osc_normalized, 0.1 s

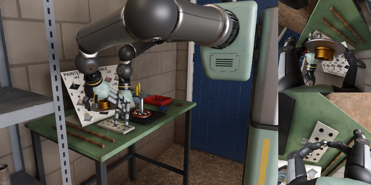R 477 131 53, -2 13 -99, -37 92 13, 15, tips 0 -19 129, 23 82 144, 0 15 130, -23 89 140. L 469 298 168, 17 -56 -81, 92 38 -7, 98, tips 0 59 145, 23 -82 144, 0 -57 147, -23 -82 144. Base. Camera -15 979 425, 42 -87 -24, -90 -43 -1

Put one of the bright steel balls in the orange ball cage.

[-0.119, -0.103, 0.000, 0.031, -0.035, 0.081, 0.99, 0.000, 0.000, 0.000, 0.000, 0.000, 0.000, 0.000, 0.000, 0.000, 0.000, 0.000, 0.000, -0.001, -0.004, 0.002, 0.000, 0.000, 0.000, -0.33, 0.000, 0.000, 0.000, 0.000, 0.000, 0.000, 0.000, 0.000, 0.000, 0.000, 0.000, 0.000, 0.000, 0.000, 0.000]
